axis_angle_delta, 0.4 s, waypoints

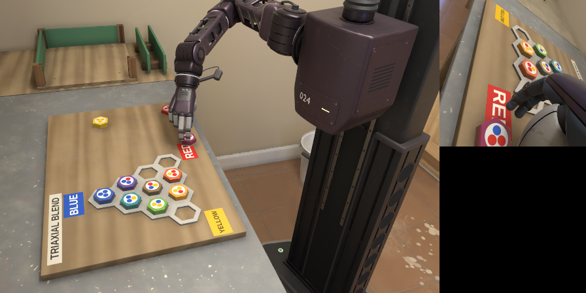R 281 -276 55, 0 0 -100, 66 75 0, 53, tips 12 6 105, 20 72 106, 6 72 105, -9 34 55, -19 34 49. Base. Camera 722 500 632, -47 -67 -57, -83 55 5

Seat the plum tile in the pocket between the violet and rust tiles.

position: 0.0 0.0 -2.0; gripper: 3.8; thumb: 0.0 0.8 0.0; index: 0.0 -0.8 0.0; middle: 0.0 -0.9 0.0; ring: 0.0 0.0 0.0; little: 0.1 0.0 0.0
base: 0.1 0.0 0.0
